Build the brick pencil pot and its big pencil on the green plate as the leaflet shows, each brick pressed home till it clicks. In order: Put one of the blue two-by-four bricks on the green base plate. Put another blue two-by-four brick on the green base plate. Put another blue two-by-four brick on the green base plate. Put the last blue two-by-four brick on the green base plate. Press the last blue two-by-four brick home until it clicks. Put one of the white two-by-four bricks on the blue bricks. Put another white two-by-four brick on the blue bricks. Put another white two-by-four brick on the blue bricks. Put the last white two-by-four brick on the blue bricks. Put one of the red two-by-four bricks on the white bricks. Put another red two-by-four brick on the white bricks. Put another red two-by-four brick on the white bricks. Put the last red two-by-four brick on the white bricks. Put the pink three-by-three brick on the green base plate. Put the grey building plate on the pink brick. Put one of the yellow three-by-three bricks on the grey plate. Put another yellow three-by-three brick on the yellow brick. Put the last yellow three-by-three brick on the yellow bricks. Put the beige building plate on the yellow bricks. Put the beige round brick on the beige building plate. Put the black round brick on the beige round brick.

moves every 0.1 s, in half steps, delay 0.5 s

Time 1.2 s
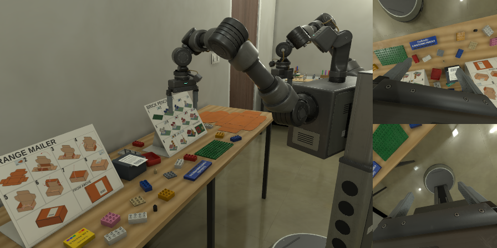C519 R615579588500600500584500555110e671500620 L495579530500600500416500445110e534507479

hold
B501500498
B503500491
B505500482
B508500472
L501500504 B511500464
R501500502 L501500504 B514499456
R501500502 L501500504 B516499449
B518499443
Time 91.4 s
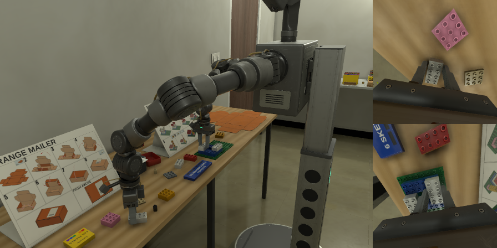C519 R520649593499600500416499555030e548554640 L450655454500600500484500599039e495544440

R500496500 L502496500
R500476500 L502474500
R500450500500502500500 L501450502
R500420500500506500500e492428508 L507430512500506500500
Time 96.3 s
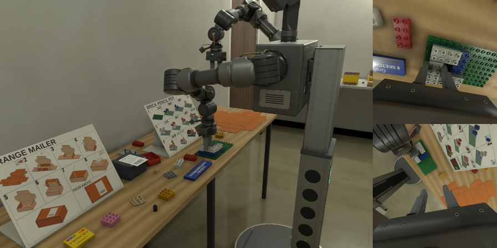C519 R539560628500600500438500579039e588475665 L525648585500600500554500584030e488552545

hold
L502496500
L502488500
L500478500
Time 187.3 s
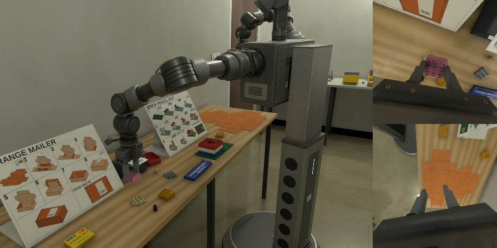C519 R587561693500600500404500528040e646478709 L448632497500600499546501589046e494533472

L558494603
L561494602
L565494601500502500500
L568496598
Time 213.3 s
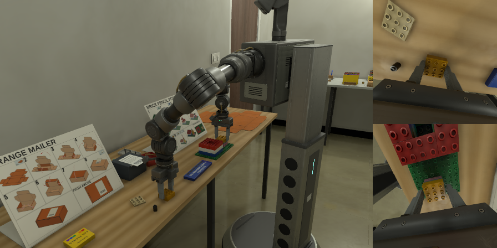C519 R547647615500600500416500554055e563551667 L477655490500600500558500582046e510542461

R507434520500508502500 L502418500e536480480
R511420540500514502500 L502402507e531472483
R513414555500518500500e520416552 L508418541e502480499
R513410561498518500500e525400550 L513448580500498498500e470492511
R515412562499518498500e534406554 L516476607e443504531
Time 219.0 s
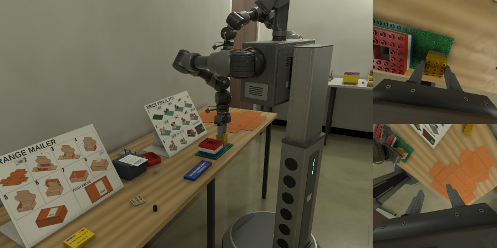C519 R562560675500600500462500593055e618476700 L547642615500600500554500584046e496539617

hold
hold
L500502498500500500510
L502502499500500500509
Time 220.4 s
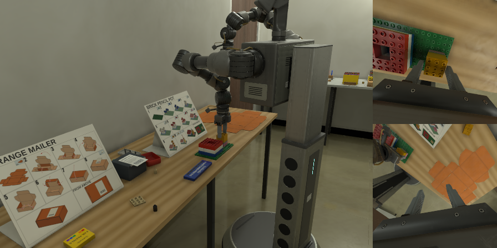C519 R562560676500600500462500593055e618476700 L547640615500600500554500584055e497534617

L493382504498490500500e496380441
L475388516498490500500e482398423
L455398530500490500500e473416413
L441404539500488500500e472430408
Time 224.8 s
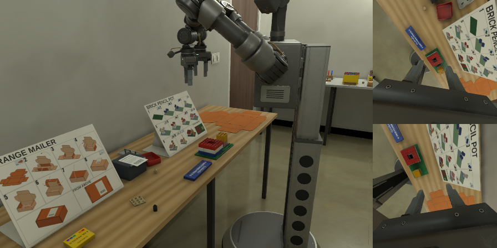C519 R519560635500600500421500561055e555476684 L502560578500600500477500597055e508474517

R523560597500526500500e532542578 L456564423500492500500
R521566598500528500500e533546574 L454568420500492500500
R517572597500528500500e530552569 L455570418500492500500
R510574593500526500500 L457568419500492500500
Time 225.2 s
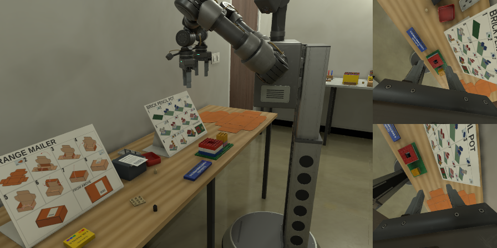C519 R522563645500600500427500568055e559478691 L497566569500600500474500597055e506477511

R500576591500526500500 L457570417500492502500e492548442
R492578591502528500500 L457570419500490502500e494550443
R484580589502528500500 L454570420500490502500e492560442
R477580585502526500500 L456570421500492500500e492570440
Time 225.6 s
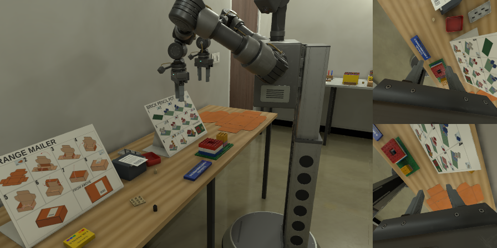C519 R525577665500600499441500581055e565488707 L488580553501600500469500595055e501487498

R467582580500526500500 L457572419498492500500
R458582576500526500500 L457570419500492500500
R451580572500528500500 L456570421500490502500e504566452
R447582569502528500500 L456572421500490502500e505568454
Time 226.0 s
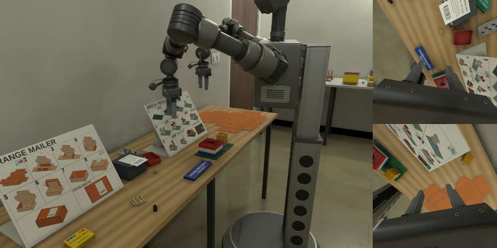C519 R524591681500600500456500590055e569500717 L480592539500600500463500593055e499498486

R440580565501526502500e465568491 L456572421500492502500e506566458
R437582562501526502500e460572486 L456572421500492500500e506564467
R435584560501528502500 L456572421500492500500
R437586554501526502500 L457572423500492502500
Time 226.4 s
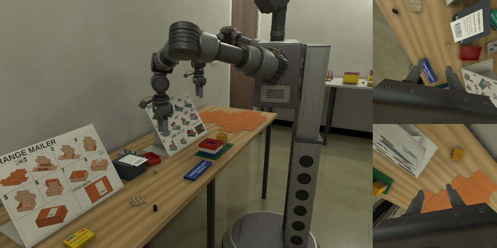C519 R516608697501600499473501596055e567513720 L471607523500600500458500591055e499511475

R443588545500526502500 L457572423500492502500e504558484
R454586536500524502500 L457574423500490502500
R470574519501520502500 L461572426500490500500
R484558504501514502500 L463566433500492500500
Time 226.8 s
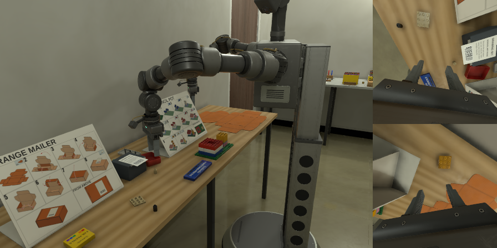C519 R503627712501600500494500600055e558526717 L461624505501600500452500588055e500524469

R494534499 L472554448500494502500
L480540464
L490522481500498502500
R500498498500500500500
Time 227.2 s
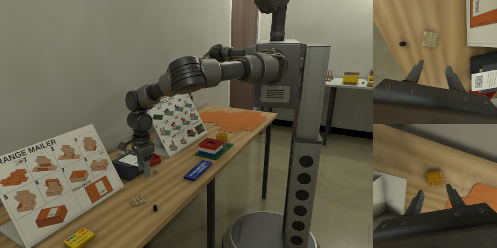C519 R496642718501600500509500600055e550541709 L453637491501600500447500585055e500535467

hold
hold
hold
hold
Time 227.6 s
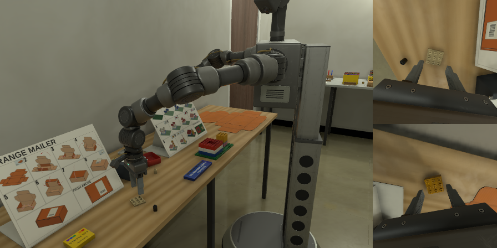C519 R496646718500600500511500599055e549545708 L449646483500600500445500583055e499542470

R498520500
R498538500
R500550498
R500542500
R500526500
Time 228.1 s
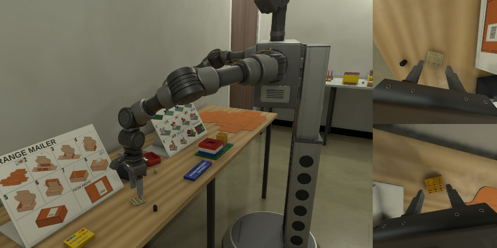C519 R496646718500600500512500599055e549545708 L449646483500600500445500583055e499542470

R500510500500502500500
R500500500 L500500500
hold
hold
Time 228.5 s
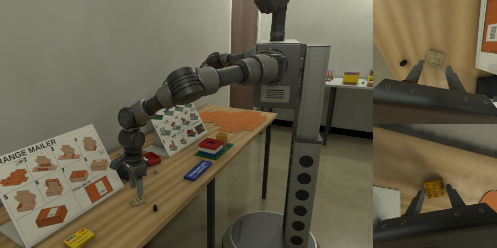C519 R495655718500600500512500599055e547551705 L449646483500600500445500583055e499542470

R500500502500500500460
R500498500500500500460
R502498500500500500460
R502500500500500500490
R500488500500500500490
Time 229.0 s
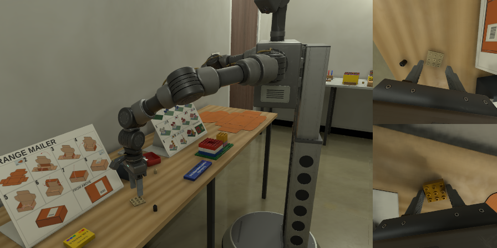C519 R495655718500600500512500599055e547553704 L449646483500600500445500583055e499542470

R500464500500500500490
R505436497500494500500
R513416491500484500500
R531414475500478500500
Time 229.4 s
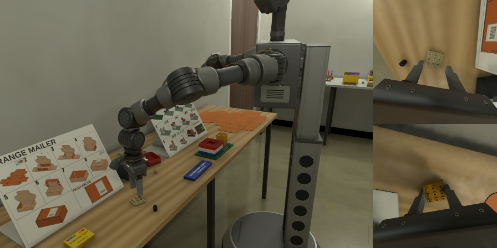C519 R495655718500600500512500599046e547552704 L449646483500600500445500583055e499542470

R559434453500474500500e554434555
R580456436498472500500e561446553
R588468427498470500500
R587474423499470498500
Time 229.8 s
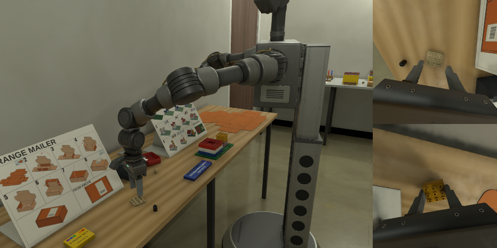C519 R496647718500600500510500600046e550544709 L449646483500600500445500583055e499542470

R582476420499472498500
R579478415499472498500
R578482412498472500500e508484502
R573484407500472498500e493486496
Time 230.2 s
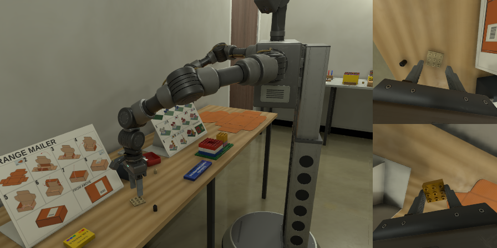C519 R508634708499600500491500600046e561532720 L449646483500600500445500583055e499542470

R568484404500472498500e475490483
R559486397499470498500e456494468
R551490395498470500500
R542490389498472500500
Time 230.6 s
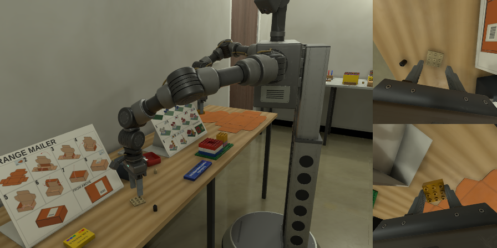C519 R524629691499600500471500596046e567529723 L449646483500600500445500583055e499542470

R537490388500472498500
R529492386500472498500
R521494386500472500500e410500391
R515496382498472500500e415498378
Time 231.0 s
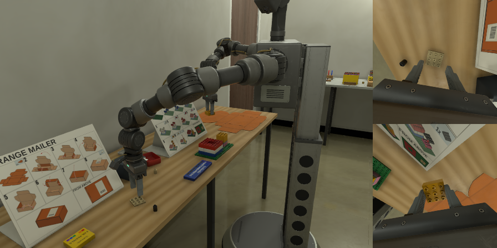C519 R537626672500600500453500588046e559527718 L449646483500600500445500583055e499542470

R513498384498472500500
R510504385498472500500
R505510390500472500500
R502514410500476500500
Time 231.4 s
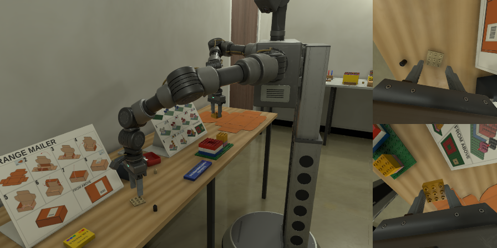C519 R544624646500600501434499575046e541527699 L449646483500600500445500583055e499542470

R502520435500482500500
R501520463498490500500
R501512488
hold
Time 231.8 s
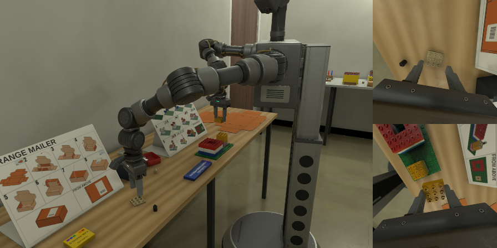C519 R546625626500600500422500563046e528529674 L449646483500600500445500583055e499542470

R500500502
hold
hold
R500500500
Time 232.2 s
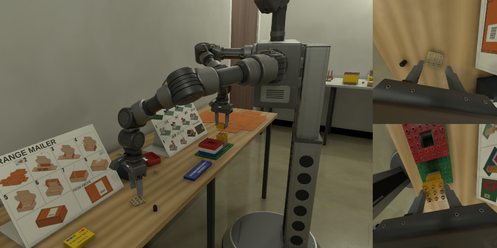C519 R546628614500600500416500554046e525533664 L449646483500600500445500583055e499542470

R501504502
R504522507500498500500
R506538510
R504538507
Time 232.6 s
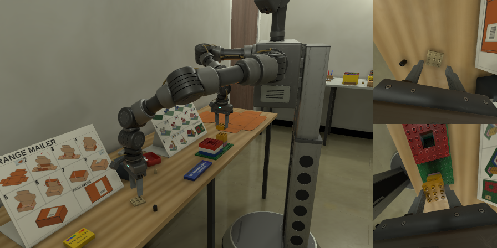C519 R546628614500600500416500554046e525533664 L449646483500600500445500583055e499542470

R501526504
R500516500e499506498
R500510500e501506494
R500508500e500506498
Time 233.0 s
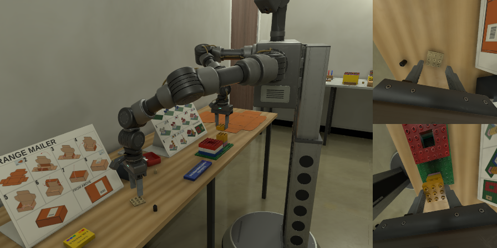C519 R547631614500600500415500553046e525537665 L449646483500600500445500583055e499542470

R500508500
R500514500
R500522500500500500500
R500528500
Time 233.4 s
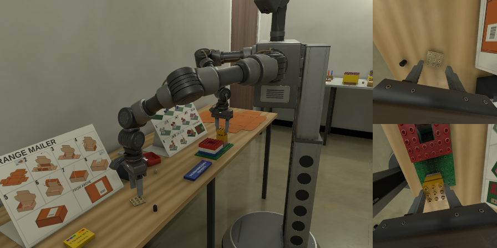C519 R547637615500600500415500553046e525540665 L449646483500600500445500583055e499542470

R500528500
R502528500
R502526500
R502514500
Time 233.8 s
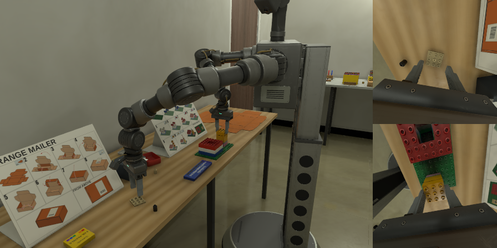C519 R547638615500600500416500554046e525541665 L449646483500600500445500583055e499542470

R502504500
R502502500
hold
hold
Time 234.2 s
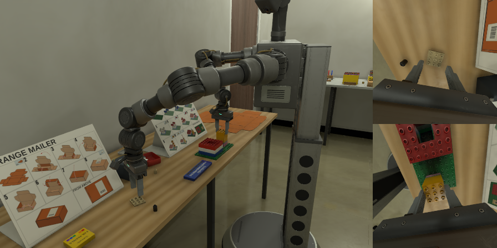C519 R547638615500600500416500554046e525542665 L449646483500600500445500583055e499542470

hold
hold
R500500500
hold
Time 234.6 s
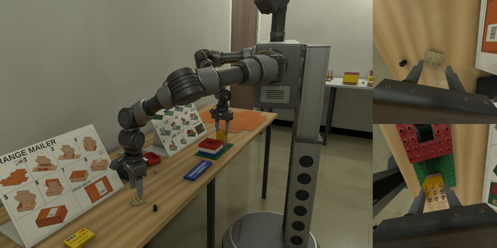C519 R547638615500600500416500554046e525542664 L449646483500600500445500583055e499542470

L500508500
L500522498
L500536498
L500542498
L500540498
L500534500
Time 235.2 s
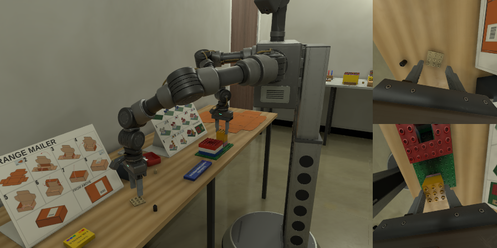C519 R547638615500600500415500553046e525542665 L449646483500600500445500583055e499542470

L500524500
hold
hold
L500500500
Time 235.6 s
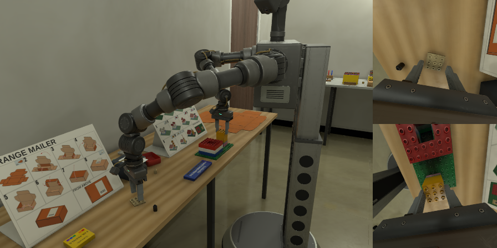C519 R547638615500600500416500553046e525542665 L449653483500600500445500583055e498547472

hold
R502500500500500500510 L500500500500500500460
R502500500500500500509 L500500500500500500460
L502500500500500500460
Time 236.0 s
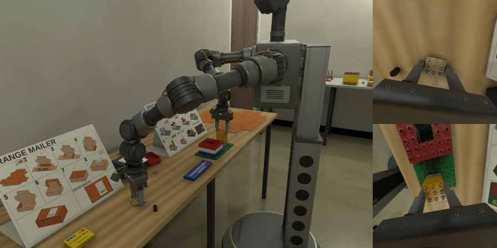C519 R547638615500600500416500554046e525542665 L449657482500600500445500583055e498550473

L502500500500500500460
R500496500 L500496500500500500490
R500476500 L500474500500500500490
R500450502500502500500 L501450502500500500490
R497422512500510500500 L509428515500496500500
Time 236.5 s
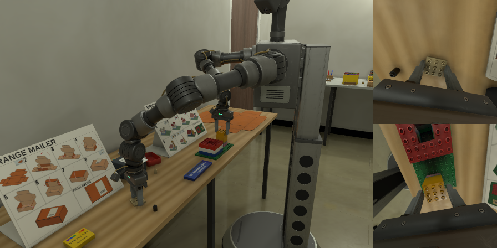C519 R547638615500600500416500554055e525542664 L449657483500600500445500583047e498550473

R494406523500518500500 L523424531500494500500
R487398542500522500500e526394554 L543440558500492500500
R481400557500522500500e540392570 L562462582500492500500
R479404565500522500500 L569478596500492498500
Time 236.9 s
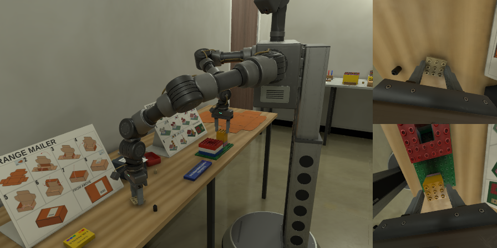C519 R547633615500600500416500554055e525537665 L449653483500600500445500583047e498546471

R479404567500524498500 L572482599500492498500
R477404566500524498500 L572484599500492498500
R477404568500524500500 L572484599500492500500
R479406569500522500500 L571484596500492498500
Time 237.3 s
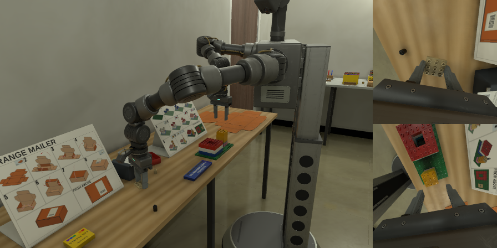C519 R545613623499600500424500565055e529517674 L457641493499600500440500580047e501539466

R479406569500522500500 L573484597500492498500
R476408570500524498500e589432547 L572486599500492498500e469492556
R476408570500524500500e593426534 L572486599500490500500e466490568
R477410566502522500500e584436525 L571486596500490500500e466494578
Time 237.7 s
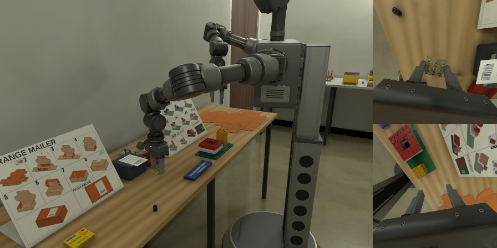C519 R540592638500600500437500578055e544500692 L473637515499600500435500576047e500538468

R479418565502520500500e575444513 L571486596500492500500e468500585
R482438553500516500500e556458506 L571486596500492498500e470502594
R485458542500512500500 L570486598500492498500e471494606
R492478523 L570488598500490500500e476490620
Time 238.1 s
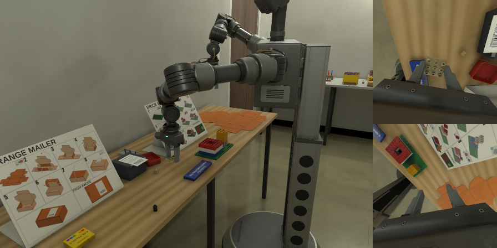C519 R535575650500600499449501586055e562487703 L485634532500600500432500573047e494537479

L571488596500492500500e483486626
R500500502502502500500e499498498 L571486596500492500500e493472632
Re499504498 L571488594500492498500e503474635
L571488594500490498500e512482631
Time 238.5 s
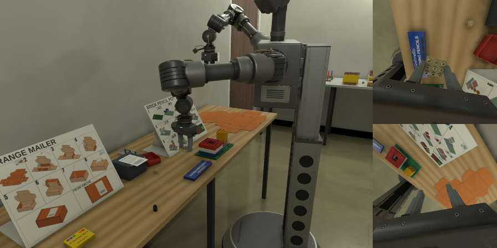C519 R532561662500600499460501592055e575478706 L502631554500600500427500568047e487537499

L572488599500490500500
L570488598500492500500
L573490597502492500500e538488621
L573490597502492500500e550476622
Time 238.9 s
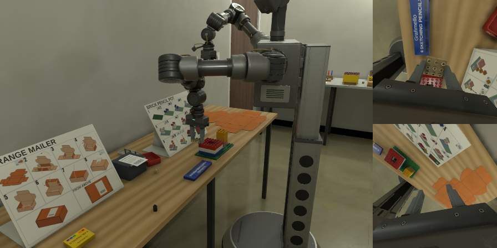C519 R532561662500600500461500592055e575478706 L514629571500600500424500564047e486533526

R500498498 L571490594500492500500e554482613
L567490593500492498500e556490599
L563494586502492499500
L550498570502494500500
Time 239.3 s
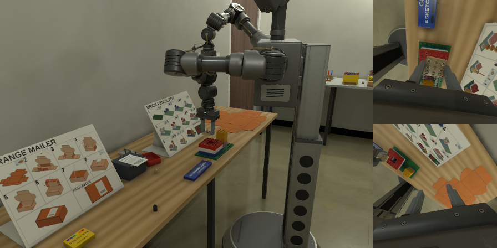C519 R532561662500600500461500592055e575478706 L531626593500600500419500559047e492531552

L537502551500496500500
L520502528
L508502508
L500502500502500500500
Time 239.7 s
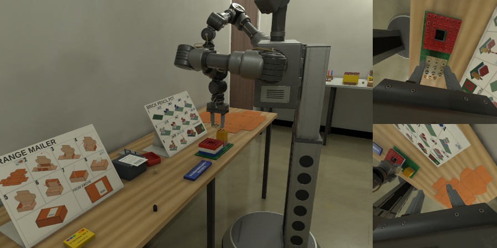C519 R532561662500600500461500592055e575478706 L544625611500600500416500554047e503528573

hold
hold
hold
L498520493
